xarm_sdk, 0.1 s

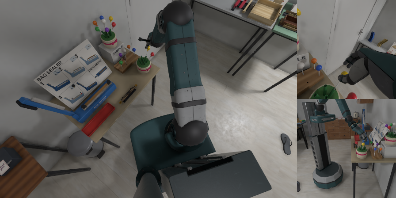R 740 -44 217, 29 28 -91, 85 -51 11, 36, tips 15 22 124, 21 73 126, 4 73 125. Camera -2 156 938, 40 -11 -91, -27 -96 0
arm.set_servo_cartesian([740.4, -43.7, 216.8, 173.2, -22.9, 61.7])
arm.set_gripper_position(322)
arm.move_thumb(15.0, 21.8, 124.3)
arm.move_index(21.5, 73.3, 125.6)
arm.move_middle(3.7, 73.2, 125.3)

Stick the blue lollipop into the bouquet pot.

arm.set_servo_cartesian([749.0, -18.7, 228.5, 168.3, -19.5, 70.0])
arm.set_gripper_position(318)
arm.move_thumb(15.1, 21.8, 124.3)
arm.move_index(20.9, 72.3, 125.1)
arm.move_middle(4.5, 72.4, 125.5)
